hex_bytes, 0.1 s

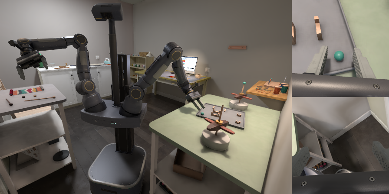R -586 124 697, 55 57 -61, -83 42 -36, 110. L 398 389 846, 47 62 -63, -80 0 -60, 44. Base. Camera 444, 1 35 94, 100 -1 0

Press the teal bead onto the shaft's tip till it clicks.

8008008008008008000007C97FF860800800800B11800800800
